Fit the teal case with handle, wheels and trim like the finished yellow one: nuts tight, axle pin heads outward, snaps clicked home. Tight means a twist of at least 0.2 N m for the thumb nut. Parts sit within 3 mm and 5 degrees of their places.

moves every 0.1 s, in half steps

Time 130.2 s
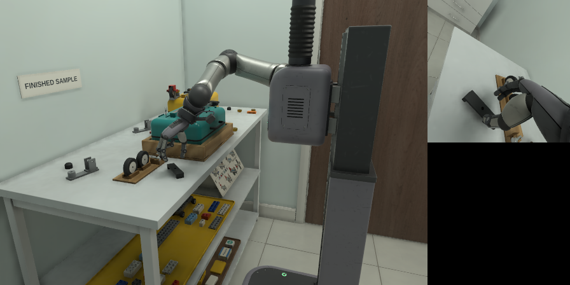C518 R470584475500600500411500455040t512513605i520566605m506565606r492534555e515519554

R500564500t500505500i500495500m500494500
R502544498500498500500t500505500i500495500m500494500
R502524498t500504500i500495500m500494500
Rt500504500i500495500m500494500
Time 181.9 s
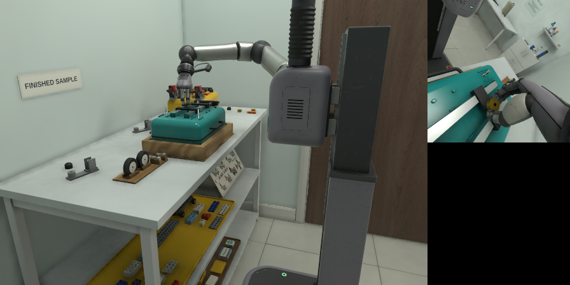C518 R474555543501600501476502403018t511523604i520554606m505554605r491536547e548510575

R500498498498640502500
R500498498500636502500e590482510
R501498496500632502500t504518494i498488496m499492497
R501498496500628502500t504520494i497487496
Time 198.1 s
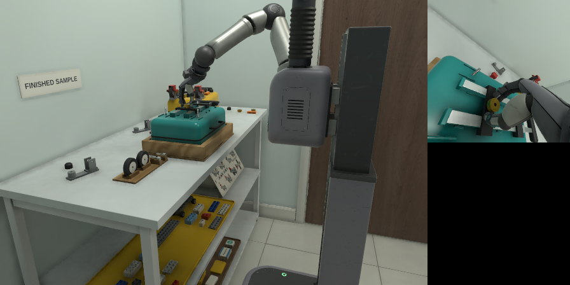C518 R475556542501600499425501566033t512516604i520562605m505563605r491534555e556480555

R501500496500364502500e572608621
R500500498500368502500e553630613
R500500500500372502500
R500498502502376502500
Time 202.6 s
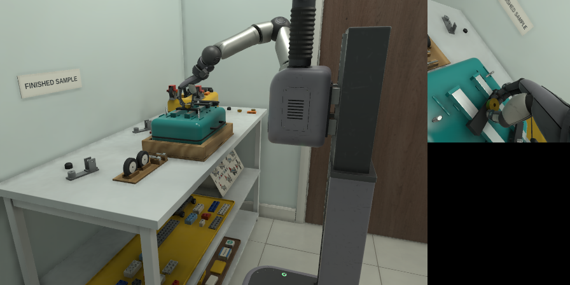C518 R475556542502600499407502537017t512523604i520553606m505552605r491536547e561487564

R498496498504638503500t505516496e411432395
R498496498504640503500
R496498497504642501500t505515496i498491497m500495498
R497498495504642501500t504514496m500497499e402492411
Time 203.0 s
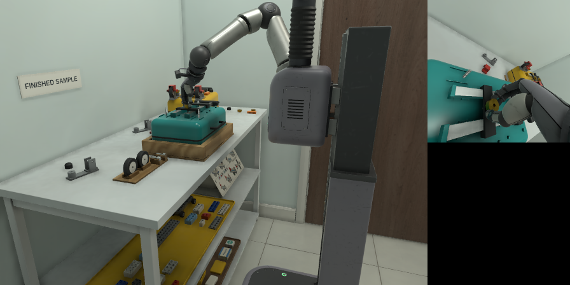C518 R475556543500600499452501588017t513522605i520552605m505551605r491536547e547478547

R497498495502640500500t504513497i499493498
R499498494502640500500t503510497i499494498m500498499e411524441
R499498494502640500500t501504499i500498499m500499499
R499498494502636498500t500499500i500501500m500500499
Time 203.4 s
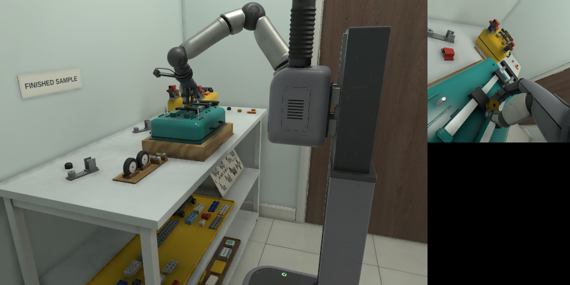C518 R475556543500600500540500592019t512522604i520553606m505552605r491536547e532480537

R497498495500600498500t500498500i500502500m500501500
R497498495500552500500t501497500i500503500m500502500e472512475
R498498498500482500500t501496500i500504500m500503500
R500498498502424500500t501495500i500507500m500508500r500499503
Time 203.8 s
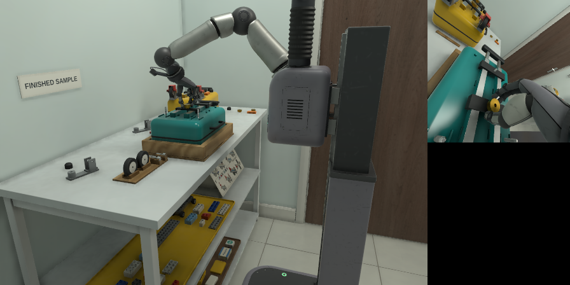C518 R474556543500600500573500568024t512519604i520556606m505556605r491536547e527483532

R502498498502384500500t500497500m500508500r500499504e560466525
R502498498500366500500t500499500m500505500r500499504
R500498498500362500500m500501500r500499505e584476562
R500498498500360500500
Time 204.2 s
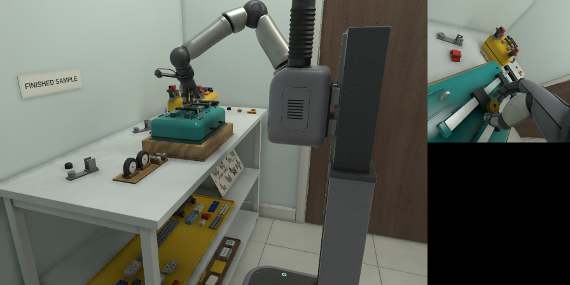C518 R475556543500600500509500600034t513516604i520562606m505563605r491535552e537477537

R501498496500360500500r500499503e595500582
R501498496500360500500
R501498496500362500500r500500501e595538605
R500500498500362500500
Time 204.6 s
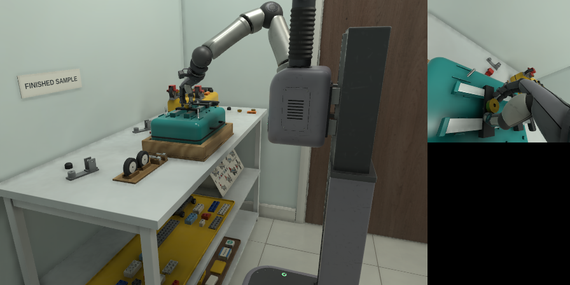C518 R475556543501600500435501576034t513516604i520562606m505563605r491534555e553479552

R500500498502364502500
R500500498502368502500e567606612
R500498498502372502500
R500498500500376502500
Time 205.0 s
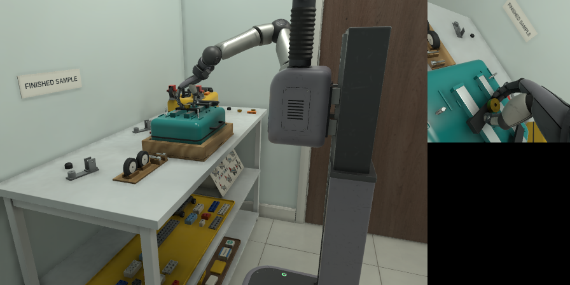C518 R475556542501600500400501509034t513516604i520562606m505563605r491534555e565494570

R498498502500376502500
R498498500500374502500
R500498500500372502500
R500498498500366502500
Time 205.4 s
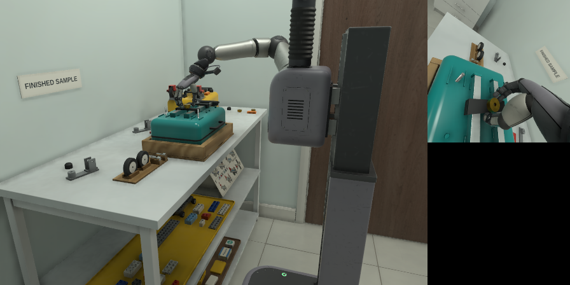C518 R475556543501600501418501443034t513516604i520562606m505563605r491534555e563507577

R500498498500362502500e419530498
R499498496498358502500
R499498496498358502500
R499498494498358502500
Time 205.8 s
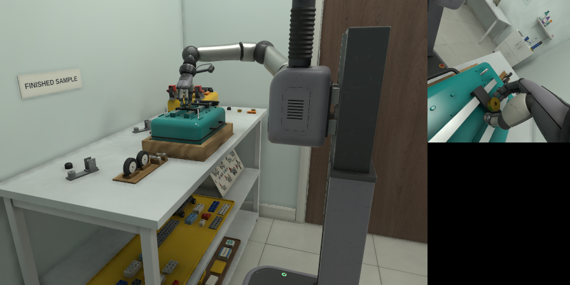C518 R475556543501600501473502404034t513516604i520562606m505563605r491534555e548511575

R499498494498360502500t500505500i500494500m500495500
R501498496498360500500
R501498496498374500500t500505500i500494500m500495500e414508448
R501498496498412500500t500504500i500495500m500495500
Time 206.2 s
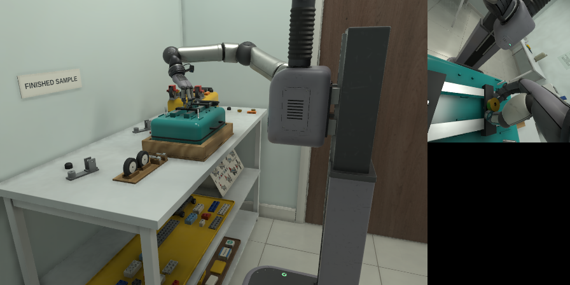C518 R474556543499600501551501414025t513520604i520557606m505558605r491534555e531511567

R502498498t500504500m500495500
Rt500501500m500499500
Rt501512497i499492498m500496498r500500499
Rt502522492i498488496m500491496r500500497
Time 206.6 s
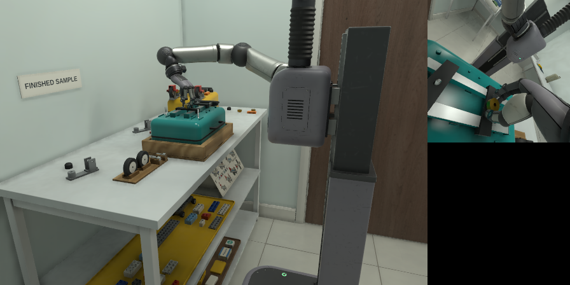C518 R474556542500600499573500432020t513522605i520555606m505555605r491534555e528512565

Rt502523492i498488496m500490496
Ri498487495m500489496r500500498
Rr500500498
R500498498502500500500t501520493i498488496m499490496r500500498
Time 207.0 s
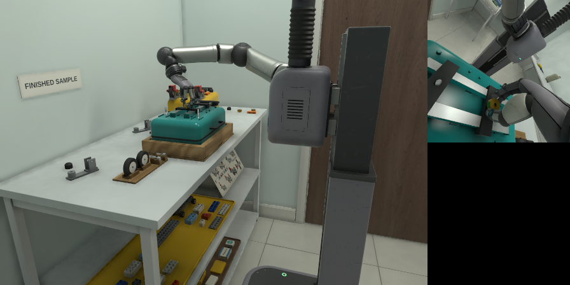C518 R475556543500600500573500432017t513524604i521553605m506554605r491534552e528512565

Rt501519494i498489497r500500498
Rt501518494i498490497m499491497r500500498
Rt501517495m500492497r500501498
Rt501515495i498491497m500493497r500501498
R500498498500502500500t501513496i498492497r500501498
R500498498500532500500t501512497i498492498m500494498
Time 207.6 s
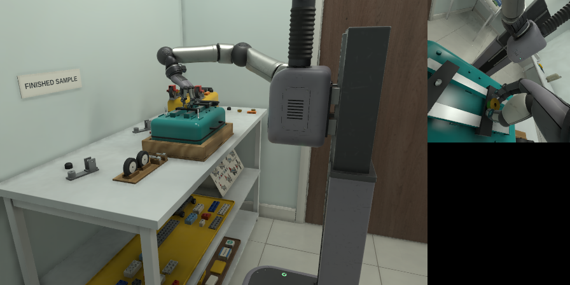C518 R475556543500600500573500432018t513524604i521553606m505554605r491535548e528512565

R500498498500574500500t501513496r500501499
R500498498500610500500t502517495i498490497m500492497
R500498498500630500500t502518494i498489496m499491496e594500556
R500498498500638500500
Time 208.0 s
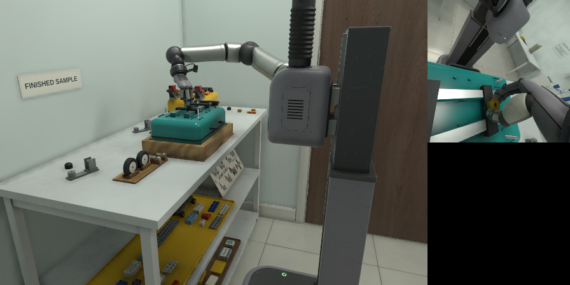C518 R475556543500600501530501405017t512524604i520553606m505555605r491536547e538511571

R500498498498640500500
R498498498498640502500t503519493m500490496
R498498498498640502500t503521493i498489496
R500498498500638502500i498488496m500489496e592484510
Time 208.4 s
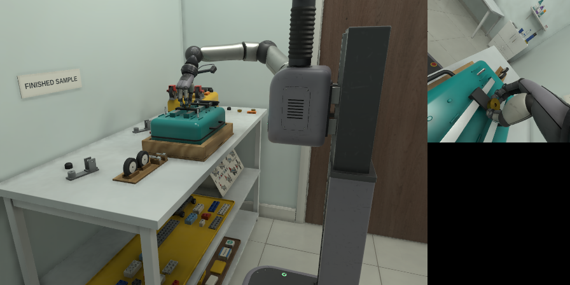C518 R475556543501600501453502412017t513524604i521553605m505554605r491536547e555510577

R500498498500636502500
R498498498498630502500t503520493
R498498498497626504500t503518494i497489496m500490496
R500498498499624504500t502516495i497491497m500492497
